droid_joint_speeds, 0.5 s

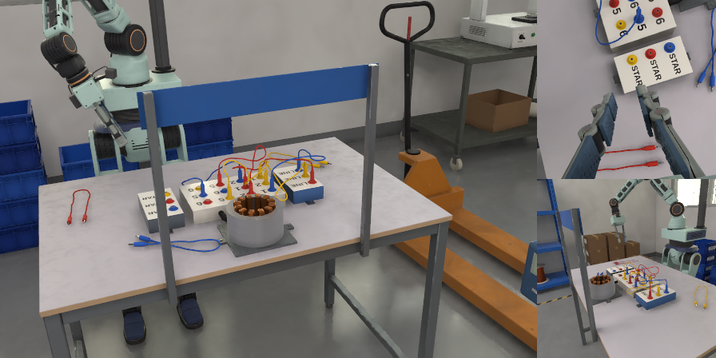R joints 49 35 30 104 8 54 64, 475 -98 1035, 3 41 -91, 100 -4 1, 30. Torso joints 451. Base. Camera 1983 -203 1546, -86 31 -41, 35 94 -3

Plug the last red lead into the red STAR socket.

[0.58, 0.11, 0.07, 0.33, 0.56, -0.50, -0.03, 0.78, 0.000, 0.000, 0.000, 0.000]
